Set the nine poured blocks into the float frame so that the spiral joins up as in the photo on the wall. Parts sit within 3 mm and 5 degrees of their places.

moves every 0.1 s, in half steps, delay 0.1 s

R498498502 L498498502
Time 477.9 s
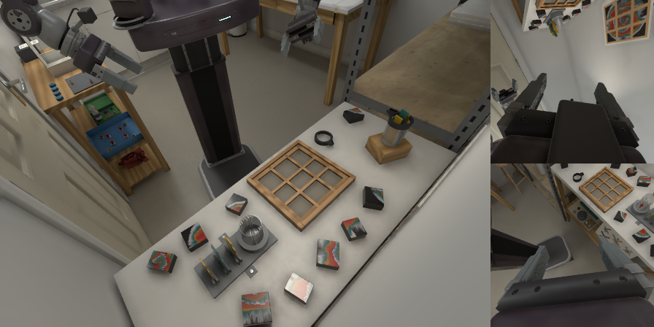C550 R419576395566575509517497401094e389467409 L530584431476511403587457474094e561512486

L490498514
L475500533
R500500502 L466500547
L462498551
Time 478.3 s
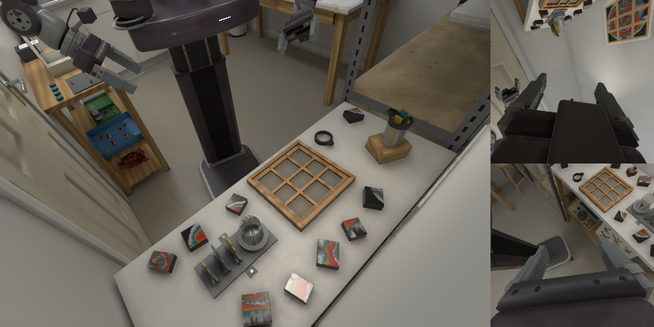C550 R419576395566575509517497401094e389467409 L526584435477511403587457474094e561513490

L471498539
L485500519
hold
hold
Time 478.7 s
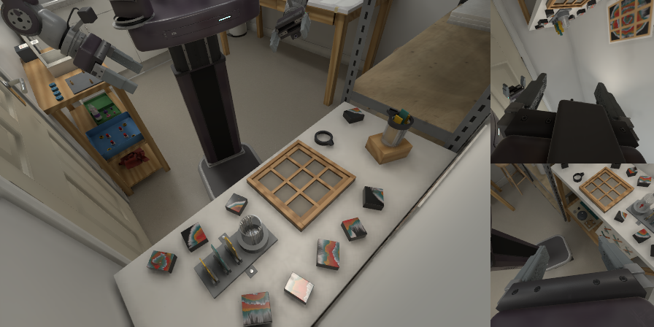C550 R419576395566575509517497401094e389467409 L522584441477510403587457475094e560514502

hold
B503498502
L498498502 B512494508
B523488516
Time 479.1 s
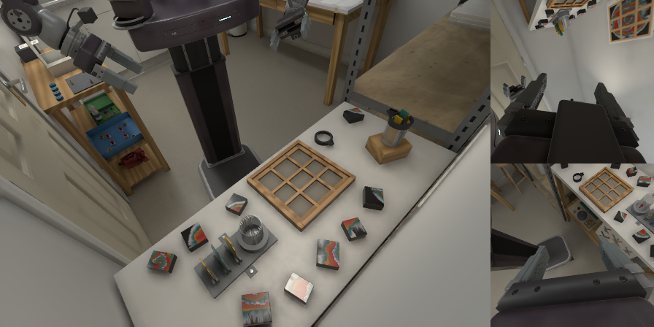C550 R420576394566575509517497402094e389467408 L522584441477510403587457475094e560514501

B535483524
B545478531
B553474536
B557472539
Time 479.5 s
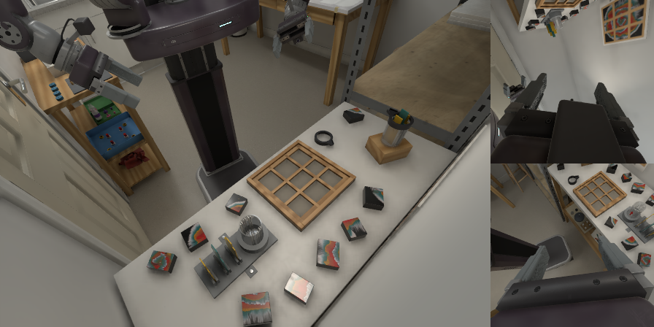C550 R426576375565575514525497403094e393467390 L524584430484510402588457481094e558514494

B558472540
B558472540
B555474538
B549477534
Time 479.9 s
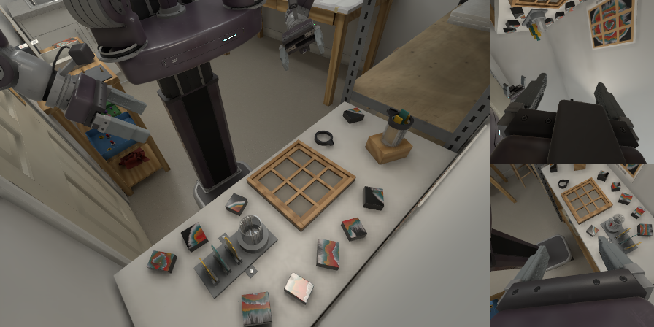C550 R438576346563575522536497407094e404467358 L530584412496511401590457492094e556514480

R500498502 B541480528
B531484521
B519490514
hold
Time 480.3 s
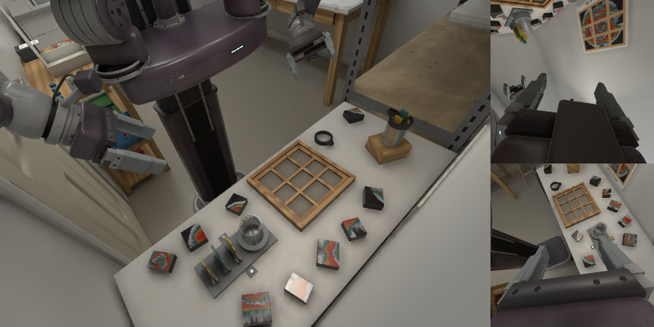C550 R449576328561575527543498410094e415467335 L535584400503511401590457498094e555514470

hold
hold
hold
hold
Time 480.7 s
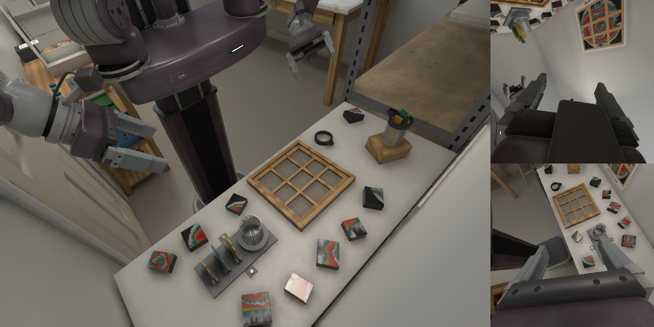C550 R449575329561575527543497410094e416467333 L535584402504510401590457499094e555514470

hold
hold
hold
hold
